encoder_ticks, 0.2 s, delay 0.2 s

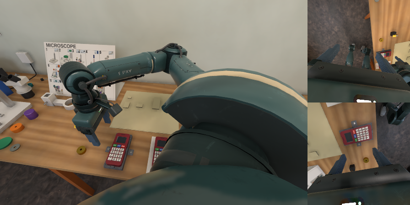R joints 78 53 -77 126 -93 97 -133, 359 -184 920, 0 0 -100, -44 90 0, 80. L joints 121 24 -98 83 -63 98 -122, 471 96 1120, 0 0 -100, 0 -100 0, 110. Torso joints 353. Base. Head -57 43. Camera 75 -69 1286, 40 -61 -68, -84 -55 0
2941,2646,1171,3484,985,3150,532,80,3426,2324,928,2989,1336,3166,664,110,353,0,0,2048,1400,2538

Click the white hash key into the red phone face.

done
